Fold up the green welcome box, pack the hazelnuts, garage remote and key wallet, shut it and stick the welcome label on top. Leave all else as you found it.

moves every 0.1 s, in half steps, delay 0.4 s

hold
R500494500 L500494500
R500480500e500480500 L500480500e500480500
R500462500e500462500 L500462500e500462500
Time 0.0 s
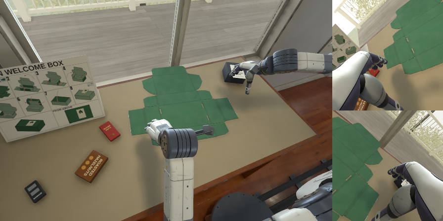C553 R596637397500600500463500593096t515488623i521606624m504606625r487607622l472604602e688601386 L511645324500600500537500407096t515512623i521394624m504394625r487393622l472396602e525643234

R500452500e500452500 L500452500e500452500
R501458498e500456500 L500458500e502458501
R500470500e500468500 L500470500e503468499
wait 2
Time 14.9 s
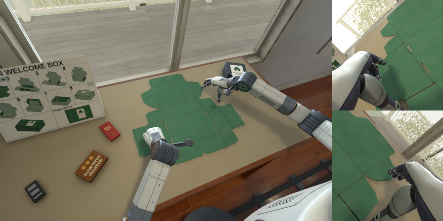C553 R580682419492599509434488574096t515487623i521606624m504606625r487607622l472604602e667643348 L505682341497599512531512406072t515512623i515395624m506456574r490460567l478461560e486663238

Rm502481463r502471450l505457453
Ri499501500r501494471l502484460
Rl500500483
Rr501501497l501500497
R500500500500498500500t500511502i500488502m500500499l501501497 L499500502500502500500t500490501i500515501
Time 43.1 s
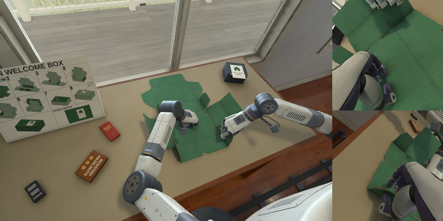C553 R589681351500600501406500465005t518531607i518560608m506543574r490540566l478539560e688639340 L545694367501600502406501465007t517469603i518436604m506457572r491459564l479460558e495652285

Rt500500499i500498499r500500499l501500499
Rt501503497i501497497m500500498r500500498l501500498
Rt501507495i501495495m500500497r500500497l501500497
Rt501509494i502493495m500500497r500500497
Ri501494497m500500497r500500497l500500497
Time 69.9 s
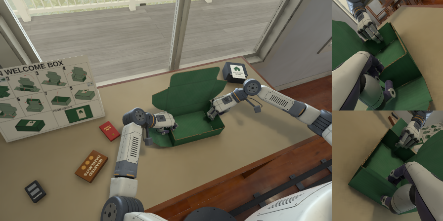C553 R577681378485599500406486468011t513533623i522559624m506559624r490543555l479541552e675640347 L521684357527596511410529467000t520463606i519449608m506455563r490457556l478458551e482652268

hold
hold
hold
hold
R503524497t508539479i497485493l500500499
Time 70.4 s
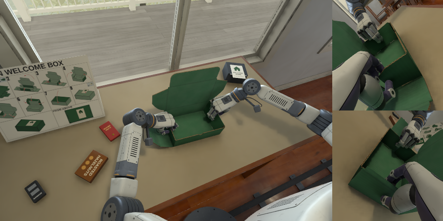C553 R577681378486599500406487468010t513533624i524558624m509557623r490544555l478542551e674640347 L521684357527596511410530467000t520463606i519449608m506455563r490457556l478458551e482653267

R503526497
R505528498
R505530498
R505532498
R503534497
hold
hold
R505534498
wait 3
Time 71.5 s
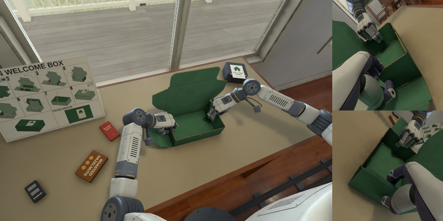C553 R577681378486599500406487468009t513533623i524557624m509557623r490544555l477542551e674640347 L521684357527596511410529467000t520463606i519449608m506455563r490457556l478458551e482652268

R503532497492502499500t503521492i498493497m498493497
R503530497494502498500t500499500i500499500m500499500r500500501
R504526495501502498500t500498500i500502500m500502500r500500501
R505520493509500499500t500497500i501504500m501504500r500500501
R505514493515500499500
R505508493518500498500i500502500
R504504495519502496500t500499500e516490498
R501500496519504495500
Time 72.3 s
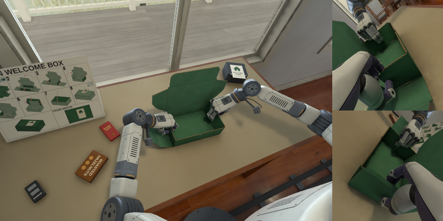C553 R577681378486599505406489468015t513529624i525560624m509559623r490544555l477542550e676640347 L521684357527596511410530467000t520463606i519449608m506455563r490457556l478458551e482653267

R500500500519504490500
R499502502520504488500r500500499
R499502504518504487500i500498499m500499499
R497504503515504489500
R499502504512504492500
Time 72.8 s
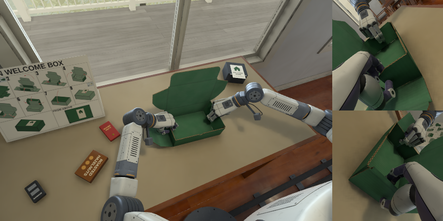C553 R577682377490597522405497468019t513528624i525563624m510562623r490544556l477542550e679638346 L521684358527596511410529467000t520463606i519449608m506455563r490458556l478458551e482652267

R499502502508502495500i499498500
Ri499498500
R500502500501500498500i499497500
Rm499498500
hold
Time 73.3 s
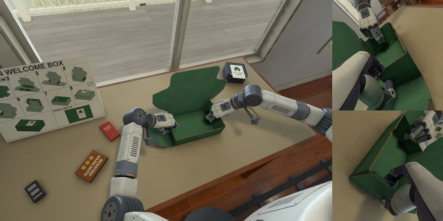C553 R577682378499594533404509472019t513528624i525563624m510562623r490544555l477542550e677637347 L522684358527596511410529467000t520463606i519449608m506455563r490458556l478458552e482652268

Ri500497499
Rt502504501i499503501m497504502r500497511l501497509
hold
Rt502504501m498504502l501498508
Rt501501500m499501501
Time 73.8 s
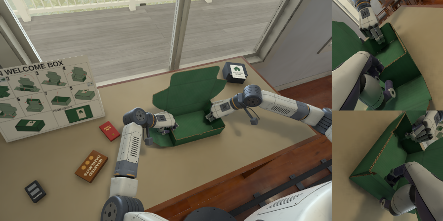C553 R577682378500594534405510472019t513528624i525562624m509561623r490544555l477542550e677637348 L521684358527596511410529467000t520463606i519449608m506455563r490457556l478458552e482652267

Rt502515495i499491498m500493498r500500499l501500500
Rt503530487i498483495m499485494r500500497l501500497
Rt505540479i497478491m499480490
R498502499500500500500i497481492m499484492r500500497
Rt505538479i497482492m499484492r500500497l501501497
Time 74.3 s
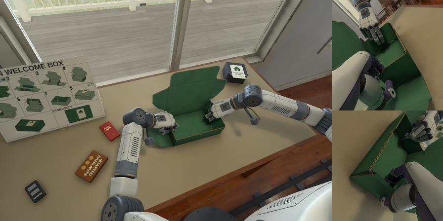C553 R577681378500594534405510472018t515531624i524565625m506564625r490541565l479539559e677637348 L521684358527596511410529467000t520463606i519449608m506455563r490457556l478458552e482652267

Rt505537480i497483493m499485493r500501497
R497500501
Rt505535481m500485492r500501497l500500498
hold
R500502500
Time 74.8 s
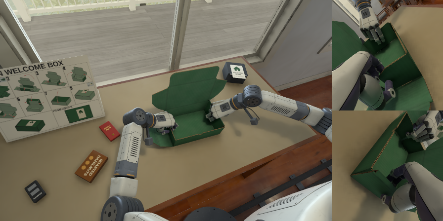C553 R577682378500594534405510472007t514537623i524560624m505559624r490542560l479540555e677637348 L521684358527596511410529467000t520463606i519449608m506455563r490457556l478458551e482652267

Rt505534482i497482492m499484492r500501498l500501499
hold
hold
Rt505533482l500501499
hold
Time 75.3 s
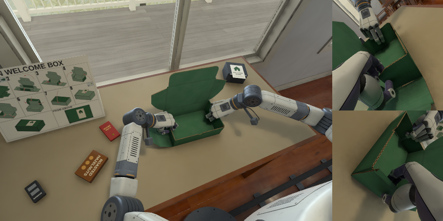C553 R577682378500594534405510472006t514538622i523560624m506560624r490543557l479541552e677637347 L521684358527596511410529467000t520463606i519449608m506455563r490458556l478458551e482652267

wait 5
R499500497
hold
hold
Lt502478484r499499499
hold
hold
R500500500499500502500t504532483
R500500500500498506500
R502500501498496512500
R502500501498494516500
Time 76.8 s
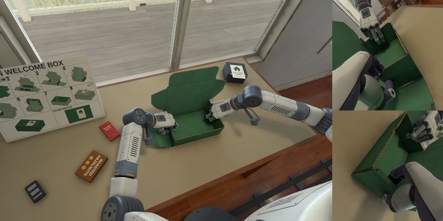C553 R577682378500594534405510472006t514538622i523560624m506559624r490544556l478541551e677638347 L521684358527596511410529467000t520463606i519449608m506455563r489457556l478458551e482652267

R501500503497492520500
R502502501496492522500
R502502501492494521500
R502502501488494515500
R499500502479496505500
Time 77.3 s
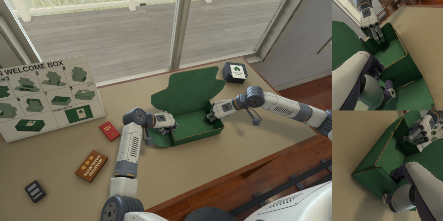C553 R577682378488594532405499468006t514539622i523560624m506559624r490544556l478541551e681638345 L521684358527596511410529467000t520463606i519449608m506455563r489457556l478458551e482652267

R499500502469498497500
R499502504462500492500
R499504502461500489500
R499508502469500490500
R502512501475500493500t506535481i498485493m500487492
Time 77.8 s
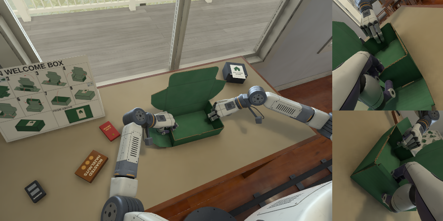C553 R577682378480596519407487465006t513538622i522559624m506559624r490544556l478541551e682639344 L521684358527596511410529467000t520463606i519449608m506455563r489457556l478458551e482652267

R502516501482502495500
R504518501485502494500t508537480i499487494m499489493
R504520501
R503522503
hold
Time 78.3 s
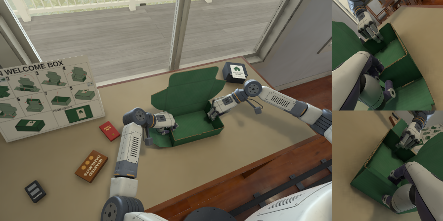C553 R577681377485599501406486468005t511536623i522556623m507556623r490544555l478541551e676639347 L521684357527596511410529467000t520463606i519449608m506455563r489457556l478458551e482652268

Rt510538479m500488493
L499502504
hold
R503522503488502498500
hold
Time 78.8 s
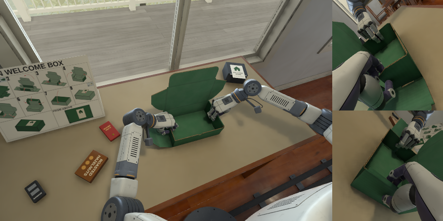C553 R577681377486599500406486468005t510536623i523555623m505555622r490544555l478541551e676639348 L522684357527596511410529467000t520463606i519449608m506455563r489457556l478458551e482652267

hold
R503524503t509533484i498491496m500492495
R503526503t508528487i498493497m500494496
R503530503t507526489i498495498m500495497
R503534503t507523491i499496499m500496498
R503540503t507522492i499497499m500497499
R503544503t507521492
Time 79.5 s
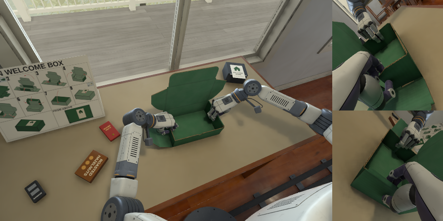C553 R577681377485599500406486468005t511535623i523555623m506555622r490544555l478541551e676639347 L521684357527596511410529467000t520463606i519449608m506455563r489457556l478458551e482652268

R503548503t507520492i500498499m500498499
R503552503t506520493m500499499
Rt506519493i500499499
R497506507498500499500 L497506507
hold
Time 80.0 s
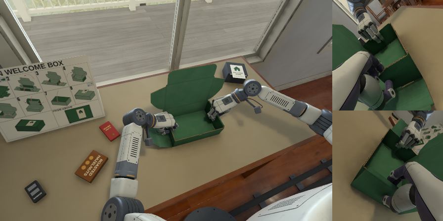C553 R577681377485599500406486468005t510535623i522555623m506555622r490544555l478541551e675639347 L521684357527596511410529467000t519463606i519449608m506455563r489457556l478458551e482652268

Rt506518494 L498504506500500500500
Rt504519494i499495499m499495499
hold
R500508500
Rt504515495i500497499m500497498
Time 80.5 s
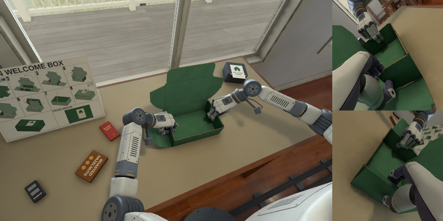C553 R577681378485599502407486467006t512536623i523556623m506556622r490544556l478542551e676639347 L521684358528596510410530467000t519463606i519449608m506455563r489457556l478458551e482652268

R500512500t504512496i500498499m500498499
R500518500496502499500t503510497i500499500m500499499
R500524500494502498500t503509498i501500500m500499500
R500532500493502497500t503508498i500501500m500501500
R502540501491500496500t504509498
R502548501489500496500t504509498
